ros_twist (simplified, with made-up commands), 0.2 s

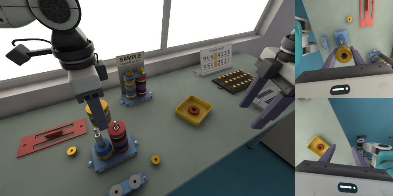R 377 -320 1051, 0 0 -100, -98 21 0, 69. L 401 108 1047, 1 -1 -100, 92 39 0, 56. Base. Head -4 41. Camera 154 -6 1327, 75 -6 -66, -8 -100 0

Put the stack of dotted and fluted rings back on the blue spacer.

right_twist: {linear: {x: 0.000, y: 0.000, z: 0.000}, angular: {x: 0.00, y: 0.00, z: 0.00}}
right_gripper: {position: 0.069}
left_twist: {linear: {x: -0.070, y: 0.066, z: -0.013}, angular: {x: 0.00, y: 0.00, z: 0.00}}
left_gripper: {position: 0.046}
cmd_vel: {linear: {x: 0.000, y: 0.000}, angular: {z: 0.00}}
head: {pan: 0.00, tilt: 0.00}
